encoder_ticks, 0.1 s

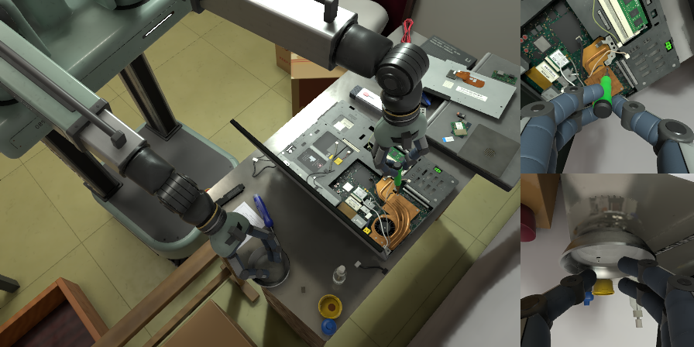R joints -3 69 73 9 -24 -103, 681 -124 36, 70 10 -71, -15 99 -1, 20, tips 0 -19 146, 12 18 147, -12 18 147. L joints 0 89 271 0 -77 -136, 794 174 139, 21 1 -98, 70 70 16, 6, tips 0 11 146, 12 -11 146, -12 -13 146. Torso joints 636. Camera 864 -259 828, -36 32 -87, 78 62 -10
2017,2833,73,2152,1772,879,20,0,-19,146,12,18,147,-12,18,147,2050,3064,271,2043,1173,505,6,0,11,146,12,-11,146,-12,-13,146,636

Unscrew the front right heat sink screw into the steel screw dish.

2017,2833,73,2152,1772,879,20,0,-19,146,12,19,147,-12,18,147,2049,3064,269,2044,1171,198,0,0,-5,139,12,0,142,-12,0,140,636
